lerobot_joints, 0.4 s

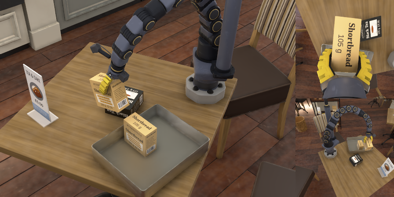R joints -30 11 -18 21 13 20 85, 346 275 986, 25 -20 -95, -64 -76 -1, 54. Camera 193 1267 1776, 3 -76 -65, -100 -4 1
{"j1.pos": -30.2, "j2.pos": 10.7, "j3.pos": -18.1, "j4.pos": 20.8, "j5.pos": 13.1, "j6.pos": 19.9, "j7.pos": 85.0, "grip.pos": 62}

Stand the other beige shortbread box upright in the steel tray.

{"j1.pos": -34.2, "j2.pos": 16.6, "j3.pos": -22.9, "j4.pos": 12.6, "j5.pos": 1.2, "j6.pos": 27.0, "j7.pos": 111.9, "grip.pos": 51}
